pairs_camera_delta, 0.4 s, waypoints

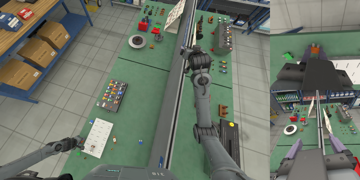R 343 -252 594, 23 -61 76, 97 17 -17, 94. L -477 457 854, 0 36 93, 53 -79 30, 28. Base. Camera 974, 0 -36 -93

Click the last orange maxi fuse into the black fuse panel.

L: position x=+1 y=-16 z=-32 rotation rx=-0.5 ry=+0.3 rz=+0.9 grip=-28 | base forward=+0 left=+0 turn_left=+0.0
